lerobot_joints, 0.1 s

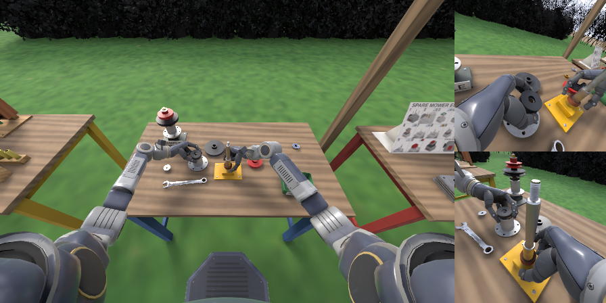R joints 29 37 -59 75 60 -56 6, 537 -5 867, -22 48 -85, 91 42 0, 41, tips 14 8 124, 15 85 126, 7 43 74, -10 40 66, -22 39 59. L joints 40 43 -52 48 98 -64 -22, 583 152 868, -22 -79 -57, -96 27 -1, 41, tips 10 -18 124, 24 -70 125, 4 -78 125, -10 -43 56, -22 -42 51. Torso joints 617. Base. Head 0 50. Camera 111 0 1474, 64 0 -77, 0 -100 0
{"right_j1.pos": 29.1, "right_j2.pos": 37.1, "right_j3.pos": -59.3, "right_j4.pos": 74.9, "right_j5.pos": 59.9, "right_j6.pos": -56.0, "right_j7.pos": 5.7, "right_grip.pos": 43, "right_thumb_x.pos": 14.5, "right_thumb_y.pos": 8.0, "right_thumb_z.pos": 123.8, "right_index_x.pos": 15.1, "right_index_y.pos": 85.2, "right_index_z.pos": 125.6, "right_middle_x.pos": 6.5, "right_middle_y.pos": 43.2, "right_middle_z.pos": 74.4, "right_ring_x.pos": -9.6, "right_ring_y.pos": 39.9, "right_ring_z.pos": 65.8, "right_little_x.pos": -21.7, "right_little_y.pos": 39.2, "right_little_z.pos": 59.3, "left_j1.pos": 39.9, "left_j2.pos": 43.2, "left_j3.pos": -52.0, "left_j4.pos": 48.1, "left_j5.pos": 98.2, "left_j6.pos": -64.3, "left_j7.pos": -21.7, "left_grip.pos": 43, "left_thumb_x.pos": 10.3, "left_thumb_y.pos": -18.0, "left_thumb_z.pos": 124.0, "left_index_x.pos": 24.0, "left_index_y.pos": -69.7, "left_index_z.pos": 124.6, "left_middle_x.pos": 4.4, "left_middle_y.pos": -78.3, "left_middle_z.pos": 125.3, "left_ring_x.pos": -9.7, "left_ring_y.pos": -42.5, "left_ring_z.pos": 56.0, "left_little_x.pos": -22.0, "left_little_y.pos": -41.7, "left_little_z.pos": 50.9, "t1.pos": 617.1, "forward.pos": 0.0, "left.pos": 0.0, "turn_left.pos": 0.0, "pan.pos": 0.1, "tilt.pos": 50.1}

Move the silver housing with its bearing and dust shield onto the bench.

{"right_j1.pos": 28.9, "right_j2.pos": 37.3, "right_j3.pos": -59.2, "right_j4.pos": 74.5, "right_j5.pos": 60.1, "right_j6.pos": -55.9, "right_j7.pos": 5.6, "right_grip.pos": 43, "right_thumb_x.pos": 14.4, "right_thumb_y.pos": 8.1, "right_thumb_z.pos": 123.8, "right_index_x.pos": 15.2, "right_index_y.pos": 85.2, "right_index_z.pos": 125.7, "right_middle_x.pos": 6.5, "right_middle_y.pos": 43.2, "right_middle_z.pos": 74.5, "right_ring_x.pos": -9.7, "right_ring_y.pos": 40.3, "right_ring_z.pos": 65.6, "right_little_x.pos": -21.5, "right_little_y.pos": 39.1, "right_little_z.pos": 59.3, "left_j1.pos": 39.5, "left_j2.pos": 43.3, "left_j3.pos": -52.1, "left_j4.pos": 47.0, "left_j5.pos": 98.2, "left_j6.pos": -64.2, "left_j7.pos": -22.1, "left_grip.pos": 27, "left_thumb_x.pos": 17.3, "left_thumb_y.pos": -59.0, "left_thumb_z.pos": 109.0, "left_index_x.pos": 22.1, "left_index_y.pos": -55.7, "left_index_z.pos": 120.6, "left_middle_x.pos": 5.4, "left_middle_y.pos": -56.3, "left_middle_z.pos": 118.3, "left_ring_x.pos": -9.8, "left_ring_y.pos": -41.9, "left_ring_z.pos": 56.2, "left_little_x.pos": -21.6, "left_little_y.pos": -41.7, "left_little_z.pos": 50.9, "t1.pos": 616.5, "forward.pos": -0.1, "left.pos": 0.1, "turn_left.pos": 0.0, "pan.pos": 0.1, "tilt.pos": 50.0}
